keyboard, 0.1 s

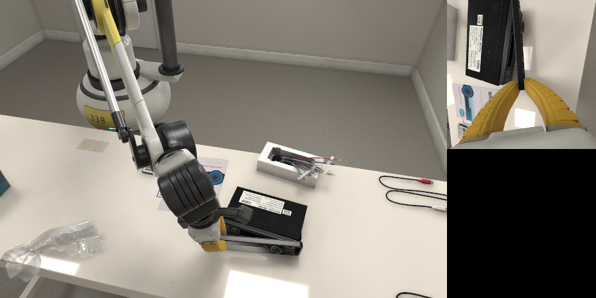R -10 649 410, 19 95 24, 3 24 -97, 9. Camera 694, 0 68 74, 100 0 0

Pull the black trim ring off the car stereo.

> f1 s2 k3 q1 x6
